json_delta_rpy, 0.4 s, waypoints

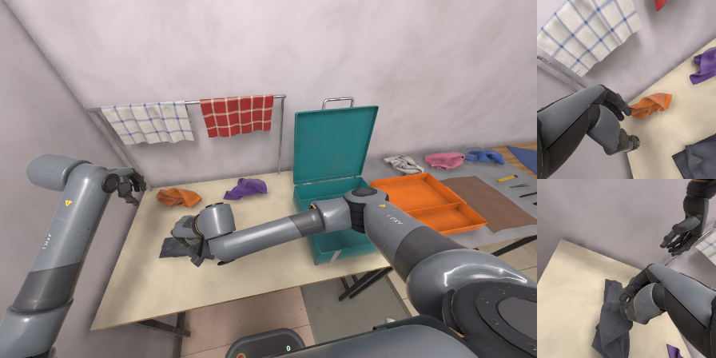R 427 185 135, 6 11 -99, 49 86 13, 0, tips 16 44 121, 24 56 124, 6 55 123, -13 53 121. L 572 341 237, 0 0 -100, -100 -2 0, 40, tips 17 -18 124, 26 -75 125, 6 -75 125, -15 -75 121. Base. Head -10 45. Camera 130 -14 681, 70 -12 -71, -17 -98 0

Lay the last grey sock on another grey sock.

{"right": {"position": {"x": 45.9, "y": 71.6, "z": -37.5}, "rotation": {"roll": 3.0, "pitch": -1.8, "yaw": 13.1}, "thumb": {"thumb_x": 1.9, "thumb_y": 6.1, "thumb_z": -2.0}, "index": {"index_x": -1.0, "index_y": -7.5, "index_z": -2.9}, "middle": {"middle_x": 0.0, "middle_y": -1.3, "middle_z": -0.6}, "ring": {"ring_x": -0.1, "ring_y": -0.1, "ring_z": 0.0}}, "left": {"position": {"x": -0.3, "y": -0.1, "z": -0.2}, "thumb": {"thumb_x": -0.8, "thumb_y": -0.4, "thumb_z": 0.2}, "index": {"index_x": -0.3, "index_y": -0.3, "index_z": 0.7}, "middle": {"middle_x": 0.0, "middle_y": 0.4, "middle_z": 0.0}, "ring": {"ring_x": 0.2, "ring_y": -0.3, "ring_z": 0.0}}}
